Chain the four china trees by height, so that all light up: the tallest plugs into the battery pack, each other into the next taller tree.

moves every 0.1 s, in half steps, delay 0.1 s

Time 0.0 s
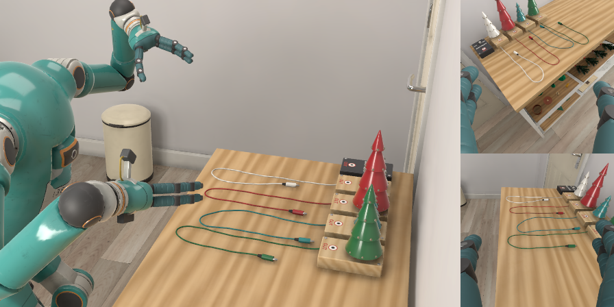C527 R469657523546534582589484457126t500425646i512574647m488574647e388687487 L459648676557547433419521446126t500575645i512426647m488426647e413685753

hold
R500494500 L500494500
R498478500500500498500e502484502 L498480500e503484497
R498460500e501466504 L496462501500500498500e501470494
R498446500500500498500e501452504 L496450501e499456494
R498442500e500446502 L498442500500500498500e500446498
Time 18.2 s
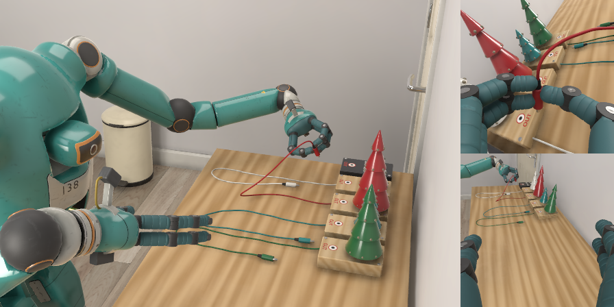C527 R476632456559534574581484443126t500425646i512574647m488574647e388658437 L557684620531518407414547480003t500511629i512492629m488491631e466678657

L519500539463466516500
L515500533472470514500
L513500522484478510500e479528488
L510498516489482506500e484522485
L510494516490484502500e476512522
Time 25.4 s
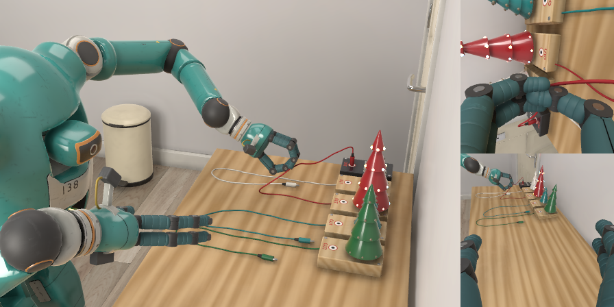C527 R476632456559534574581483443126t500425646i512574647m488574647e388658437 L542686600582549470456587524000t500497624i512505627m488505627e464643685

L482502455552542505500t500489492e537454472
L482502455550544505500m500511492e536454470
L484500456548544506500
L484502454548546506500t500488491
L482500455549548508500t500508505i500491503m500491503
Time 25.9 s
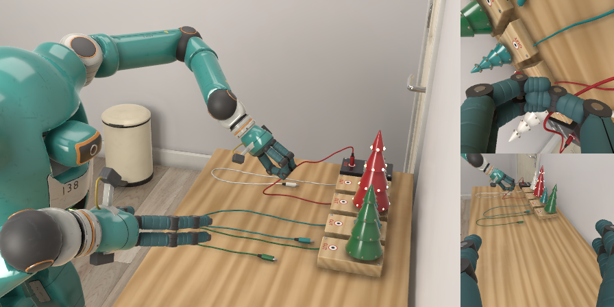C527 R476632456559534574581483443126t500425646i512574647m488574647e388658437 L537687588566568468473561574000t500497624i512505627m488505627e474632676

L481500451547548510500i500491504m500491504
L481500449545548511500t500508505i500491503m500491503
L479500443546548515500t500508504
L479498439545546517500
L476498429542546522500t500512505i500489503m500489503
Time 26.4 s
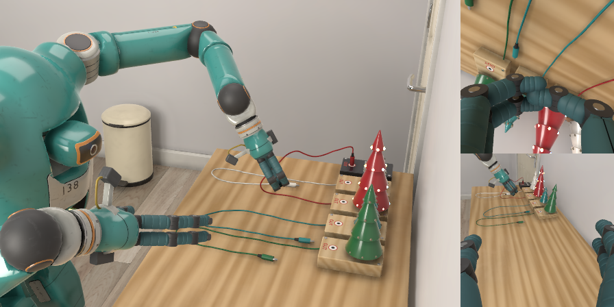C527 R476632456559534574581483443126t500425646i512574647m488574647e388658437 L532687573545586477507522597000t500499624i512501628m488501628e484625658

L474498420540544526500t500519505i500482504m500482504
L469498406535538531500t500524506i500480503m500480503
L465502395528532533500t500525507i500479504m500479504e518496355
L466528401518520527500t500516503m500485503e506512370
L472554420512510518500
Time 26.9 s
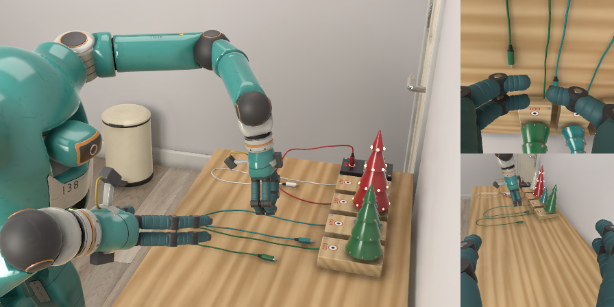C527 R476632456559534574581483443126t500425646i512574647m488574647e388657437 L523689548515599494536501593024t500522630i512481631m488481631e491623623

L484576456506504509500t500500499i500498500m500498500
L496570482t500499500
L500558498m500501500
L500538500i500501500
L500518502
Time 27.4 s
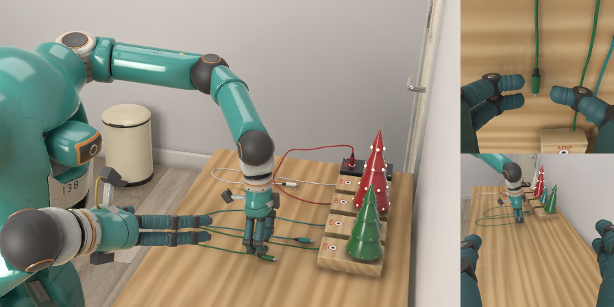C527 R476632456559534574581483443126t500425646i512574647m488574647e388658437 L520705543510599496538500593025t500522629i512479631m488480631e490633615

Lt500499500
Li500501500m500501500
hold
L502500498
L505508495
L507516492
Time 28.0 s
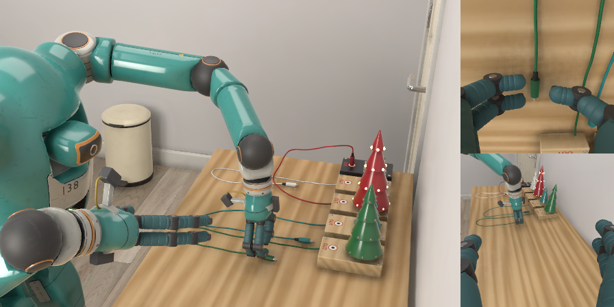C527 R476632456559534574581483443126t500425646i512574647m488574647e388658437 L521706543511599496537500593023t500521629i512481631m488481631e490634614

L503522495500498500500
L500522498
L500518500
L500512500
L500506500
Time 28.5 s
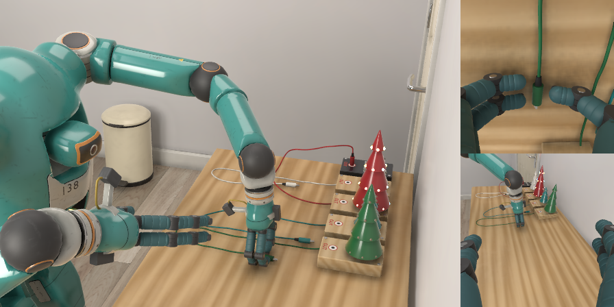C527 R476632456559534574581484443126t500425646i512574647m488574647e388658437 L521711542511599496537500593023t500521629i512481631m488481631e489637613

hold
L500502500t500496500i500504500m500504500
Li500505500m500505500
Lt500496500m500505500
Lt500497500i500505500m500505499
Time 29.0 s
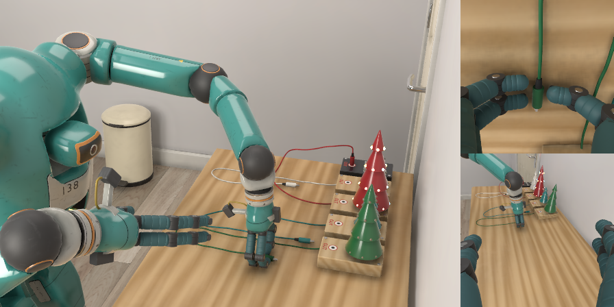C527 R476632456559534574581484443126t500425646i512574647m488574647e388658437 L521712542511599496537500593016t500517629i512485630m488485631e489637613

Lt500497501i500504501m500505500
Lt500497500i500504500m500505500
Lt500496500i500504500m500505500
Lt500496500i500505501m500505500
Lt500501500m500499500
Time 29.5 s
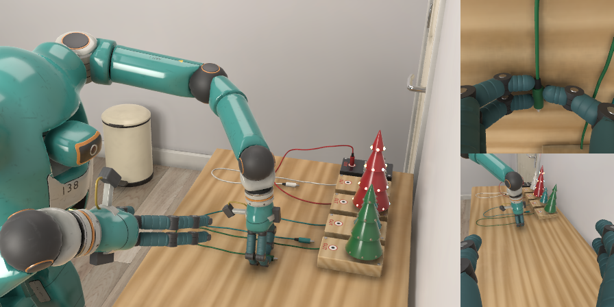C527 R476632456559534574581484443126t500425646i512574647m488574647e388658437 L521712542511599496537500593007t500514630i512490630m488490631e489637613

Lt500497497i500502499m500503498
Lt500488491i500508494m500510493
Lt500480485i500513490m500516489
Lt500479485i500516490m500518489
hold
